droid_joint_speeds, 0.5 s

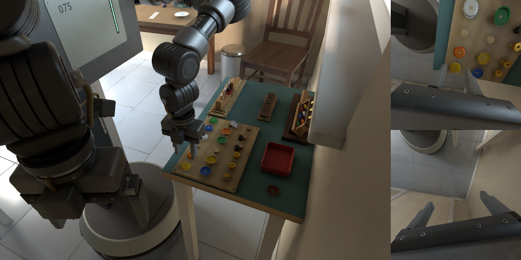R joints 131 47 -126 111 -76 24 -150, 480 -370 272, 0 0 -100, 88 47 0, 110. L joints 93 -8 -111 99 -69 0 110, 408 -40 56, 0 0 -100, 100 7 0, 42. Torso joints 692. Camera 696 -455 588, -39 64 -66, 88 48 -5

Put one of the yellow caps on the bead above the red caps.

[0.01, 0.00, 0.00, -0.01, -0.01, 0.01, -0.01, 0.00, -0.03, -0.05, -0.02, -0.09, 0.01, 0.00, -0.03, 0.62, -0.004]
